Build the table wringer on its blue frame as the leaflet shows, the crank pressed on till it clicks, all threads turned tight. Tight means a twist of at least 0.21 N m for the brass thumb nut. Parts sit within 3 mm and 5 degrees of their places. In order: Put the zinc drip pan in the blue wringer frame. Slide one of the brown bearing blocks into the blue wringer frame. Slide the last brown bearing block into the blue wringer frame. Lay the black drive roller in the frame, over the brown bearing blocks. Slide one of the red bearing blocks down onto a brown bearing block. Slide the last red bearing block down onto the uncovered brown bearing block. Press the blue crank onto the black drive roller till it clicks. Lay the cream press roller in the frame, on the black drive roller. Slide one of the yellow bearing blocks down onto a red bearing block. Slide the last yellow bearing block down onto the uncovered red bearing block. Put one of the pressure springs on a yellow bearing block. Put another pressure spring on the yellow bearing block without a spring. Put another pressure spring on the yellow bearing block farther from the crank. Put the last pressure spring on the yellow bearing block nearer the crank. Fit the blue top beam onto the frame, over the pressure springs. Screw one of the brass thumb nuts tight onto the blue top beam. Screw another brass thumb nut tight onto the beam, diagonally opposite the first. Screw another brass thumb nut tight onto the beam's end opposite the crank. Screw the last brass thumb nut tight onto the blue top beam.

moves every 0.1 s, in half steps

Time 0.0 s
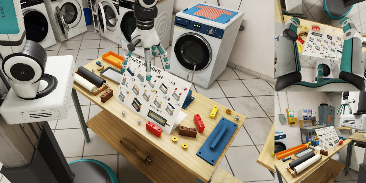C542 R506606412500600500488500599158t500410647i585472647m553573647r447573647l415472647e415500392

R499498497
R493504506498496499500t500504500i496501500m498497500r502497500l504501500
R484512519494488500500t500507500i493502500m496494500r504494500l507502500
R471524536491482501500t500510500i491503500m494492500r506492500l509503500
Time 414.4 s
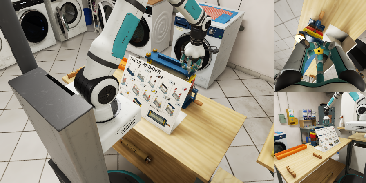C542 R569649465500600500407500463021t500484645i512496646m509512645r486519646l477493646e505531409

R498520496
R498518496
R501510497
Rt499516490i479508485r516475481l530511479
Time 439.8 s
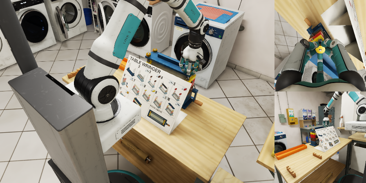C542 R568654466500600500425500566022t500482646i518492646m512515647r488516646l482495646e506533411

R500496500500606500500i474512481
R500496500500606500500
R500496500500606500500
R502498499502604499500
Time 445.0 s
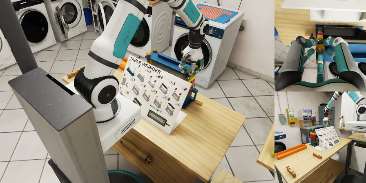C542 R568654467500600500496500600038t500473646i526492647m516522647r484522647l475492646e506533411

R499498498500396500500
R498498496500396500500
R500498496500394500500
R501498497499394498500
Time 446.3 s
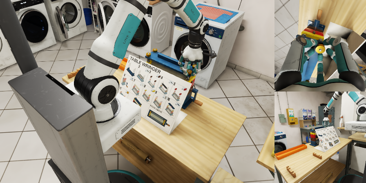C542 R569654466500600500402500479038t500473646i526492647m516522647r484522647l475492646e506533411

R499498498500502500500t500503500i496501500m497496500r502497500l502500501
R499498498502504499500t500505500i495502500m496495500r503496500l504501501
R498498496502506499500i494502500m496495499r503496500l504501500
R500498496500510500500t500505500i494502500m496495499r503495500l506502500
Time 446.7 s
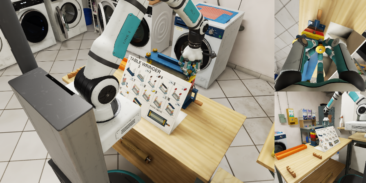C542 R569654467501600500402501481031t500476646i522493647m514519647r486520647l477492647e506532411

R501498497501526502500t500505500i494502500m496495500r503495500l506502500
R499498498501548502500t500505500i499500499m500499500r500499500
R499500498500574500500t500503500l500500499
R499500498500592500500t500507496i486505493m491489493r508489493l513504493
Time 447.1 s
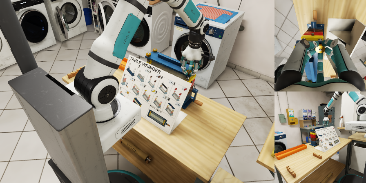C542 R569654466500600500401500516026t500481647i520493648m513517648r487518648l480494648e506533411

R499500498500600500500t500514491i475509485m484480485r515480486l523506486
R499498498500602500500t500520487i468511479m479474478r519474480l530508480
R499498498500602500500r518476480
R499498498500602500500i470511479m480476479r518477481
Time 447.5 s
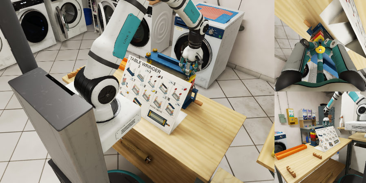C542 R568654466500600500432500574022t500482646i518493647m512515647r488515646l481495646e506533411

R501498497500604500500l529506480
R502498499500604500500
R502498499502602499500
R502498499502602499500
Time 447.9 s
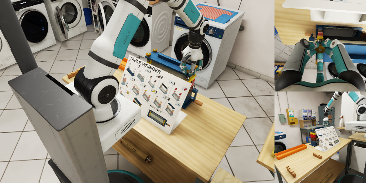C542 R568654466500600500503500600022t500482646i518494647m512514647r488515646l481495646e506533411

R502498499500602500500m479477480l529505481
R502498499500602500500
R501498497500602500500r519478482
R501498497502604499500
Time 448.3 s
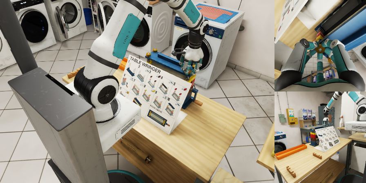C542 R568654466500600500578500562022t500482646i518494647m512514647r488515646l481495646e506533411

R501498497502604499500
R501498497500602500500
R501498497500602500500
R501498497500602500500m479478479r520479481l530504480
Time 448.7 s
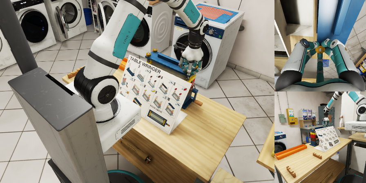C542 R568654466500600500599500490022t500482646i518494647m512514647r488515646l481495646e506533411

R501498497500602500500
R501498497500604500500
R501498497500600500500
R502498499500592500500m476480480r517477482l530504481
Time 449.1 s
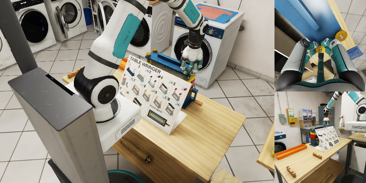C542 R568655466500600500565500424022t500482646i517491647m515512646r492517646l482495646e506533411

R504498498500582500500i471514479m473481479r514476482l528504482
R504498498502570499500
R503498496501558497500i473517479m470484479r511473482l528501482
R500496496500544500500i477519481r509471481l530497481
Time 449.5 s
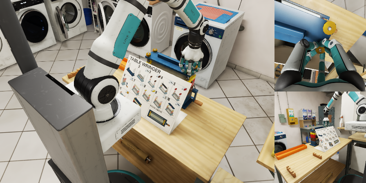C542 R568655467500600500518500402022t500482645i513488646m516509646r495520646l481499646e506533411

R500496496500528500500t501519488i479521482m469488480r507470482l532494481
R500496496500514500500t501519488i480523482m467489480r506469481l532491481
Rt501519488i481524482m467490480r505468481l533490480
Rt501519488m466490480r504467481l533489480
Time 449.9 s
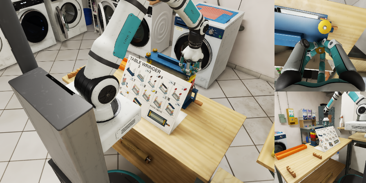C542 R569655467500600500506500400022t500483645i512489645m517508645r496520646l481498646e506533411

Rt501518489i482525483m465491480r503467481
Rt501512494i486515490m480489488r505479489l521500489
Rt500502499i498502499m497498499r502496499l504503499
R497496495t500500499i500499500m501499500r502501500l500503500
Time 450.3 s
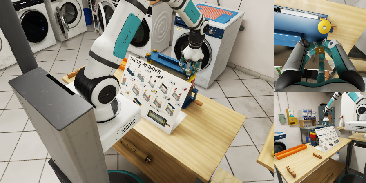C542 R569655467500600500506500400023t500482646i513489646m516509646r494520647l480494647e506533411

Rt500500499m501500499r501501499l500502499
Rt500500499i500500499m500501499r500500499l500502499
Rt500500499i500501499r499500499l499501499
Rt500497500i503500499m501504500r497503500l497500499
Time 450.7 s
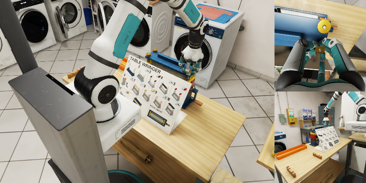C542 R569654467500600500505500400027t500479646i515487646m519510646r494522646l478495647e506533411

Rt500492500i511501499m503510500r492504500l493498499
Rt500491501i513501500m500513501r492502501l494497500
Rt500495501i510503501m498509501r493500501l497497501
Ri504502502
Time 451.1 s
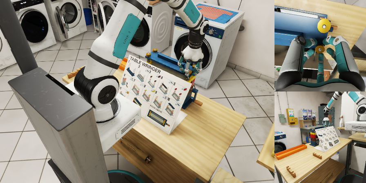C542 R568654466500600500505500400040t500471646i527490646m518522646r486524647l473492647e506533411

Ri500502501m498501500r497499500
hold
hold
R499490498
R499474498
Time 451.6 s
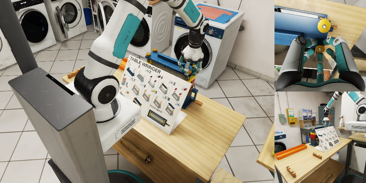C542 R568653467500600500505500400040t500472647i526491647m517522646r484523647l473492647e506532411

R501454497
R501430497500498500500
R504414500500494500500
R510406506500492500500
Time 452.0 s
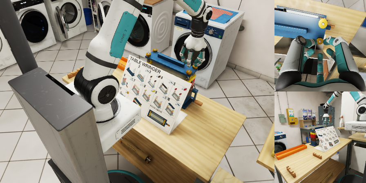C542 R569638467500600500508500400040t500472647i526491647m517522646r484523647l473492647e501528407

R521412521
R540426545
R553446561500502500500
R556468564500504500500
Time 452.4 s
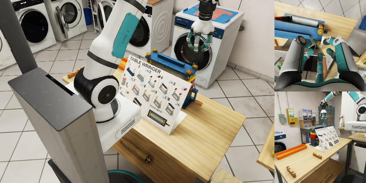C542 R578623478500600500508500400040t500472647i526491647m517522646r484523647l473492647e504531411

R547482555500506500500
R535490538500506500500
R521494523
R509498509502502499500
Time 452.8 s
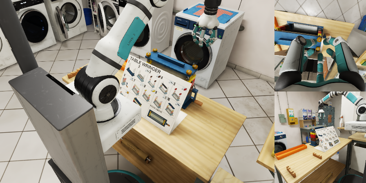C542 R585622486500600499505499400040t500472647i526491647m517522646r484523647l473492647e511540418

hold
hold
hold
hold
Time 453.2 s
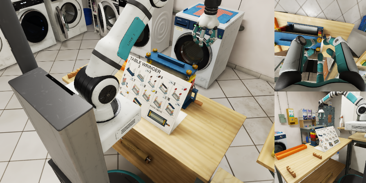C542 R585622486500600500505500400040t500472647i526491647m517522646r484523647l473492647e511540418

hold
hold
hold
hold
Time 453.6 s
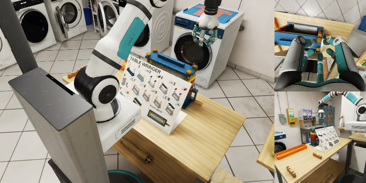C542 R585622486500600500505500400040t500472647i526491647m517522646r484523647l473492647e511540418

hold
hold
hold
hold
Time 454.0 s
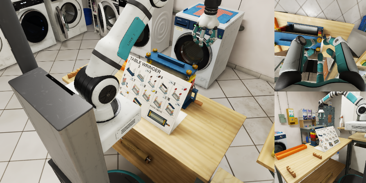C542 R585622486500600500505500400040t500472647i526491647m517522646r484523647l473492647e511540418

done
